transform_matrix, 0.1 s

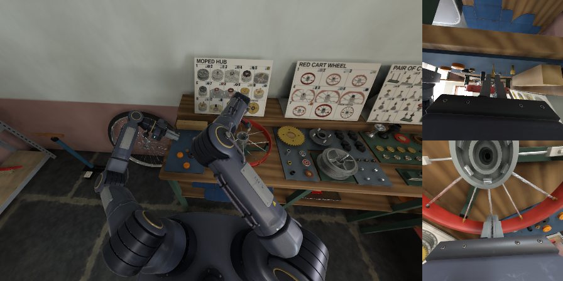R 587 -11 79, 12 25 -96, -90 44 0, 2. L 552 247 39, 1 -82 -57, 100 1 0, 8. Base. Head 5 52. Camera 49 9 679, 61 5 -79, 9 -100 0
right matrix: -0.418 -0.900 0.125 0.587 -0.865 0.437 0.249 -0.011 -0.278 -0.003 -0.960 0.079; gripper: 0.002
left matrix: -0.003 1.000 0.008 0.552 0.572 0.008 -0.820 0.247 -0.820 0.002 -0.572 0.039; gripper: 0.008
base: 0.000 0.000 0.000
head: 0.087 0.906

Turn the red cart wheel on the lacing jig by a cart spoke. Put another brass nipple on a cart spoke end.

right matrix: -0.275 -0.958 0.077 0.569 -0.921 0.285 0.265 -0.002 -0.276 0.002 -0.961 0.079; gripper: 0.000
left matrix: 0.155 0.988 0.012 0.551 0.574 -0.080 -0.815 0.247 -0.804 0.133 -0.579 0.077; gripper: 0.000
